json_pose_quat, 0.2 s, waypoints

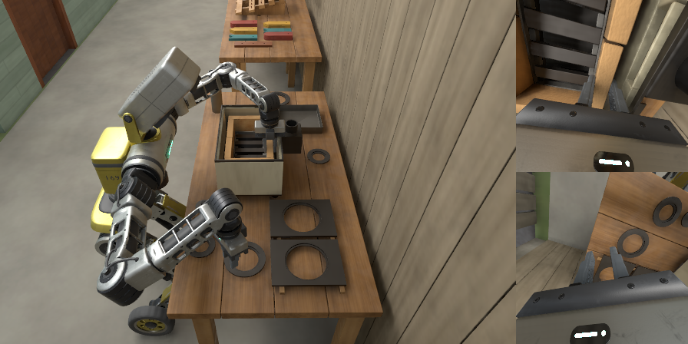R 331 -400 250, -1 1 -100, -54 84 1, 29. L 453 157 165, 2 0 -100, 100 0 2, 25. Base. Camera 405 -950 1065, 0 73 -68, 100 -1 -1
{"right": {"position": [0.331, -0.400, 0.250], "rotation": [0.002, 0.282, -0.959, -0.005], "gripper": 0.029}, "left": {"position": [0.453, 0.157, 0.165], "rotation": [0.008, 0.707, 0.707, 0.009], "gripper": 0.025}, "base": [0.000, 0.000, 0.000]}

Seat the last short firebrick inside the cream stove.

{"right": {"position": [0.330, -0.400, 0.250]}, "left": {"gripper": 0.040}}
